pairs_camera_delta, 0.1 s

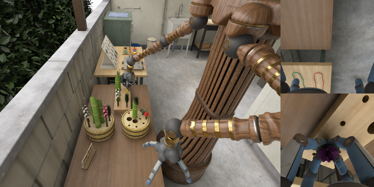R -137 -77 1583, -18 77 61, -98 -17 -7, 12, tips 0 -16 174, 15 -1 177, 0 15 174, -11 0 178. L 129 365 806, -5 78 62, 65 -44 61, 195, tips 0 136 159, 138 0 162, 0 -138 162, -138 0 162. Base. Camera 1004, 5 -79 -62

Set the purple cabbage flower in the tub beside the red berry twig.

R: position x=+1 y=-11 z=-9 rotation rx=-0.1 ry=+0.0 rz=+0.0 grip=-12 thumb thumb_x=+0 thumb_y=+3 thumb_z=-1 index index_x=-15 index_y=+0 index_z=-9 middle middle_x=+0 middle_y=-6 middle_z=-3 ring ring_x=+16 ring_y=+0 ring_z=-10 | L: position x=+0 y=+0 z=+0 thumb thumb_x=+0 thumb_y=+0 thumb_z=+0 index index_x=+0 index_y=+0 index_z=+0 middle middle_x=+0 middle_y=+0 middle_z=+0 ring ring_x=+0 ring_y=+0 ring_z=+0 | base forward=+0 left=+0 turn_left=+0.0
